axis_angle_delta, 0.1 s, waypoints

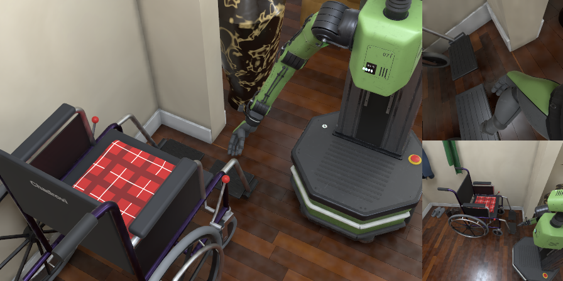R 160 -470 181, 86 18 -48, -27 -64 -72, 74, tips 15 2 124, 21 91 125, 4 91 125, -13 92 121. Camera 1314 212 1887, -52 -36 -77, -50 86 -6

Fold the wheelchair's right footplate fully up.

position: 0.0 0.0 -3.2; rotation: 0.75 0.59 0.31 0.2; gripper: 7.5; thumb: 0.0 -0.1 0.0; index: 0.0 0.0 0.0; middle: 0.0 0.0 0.0
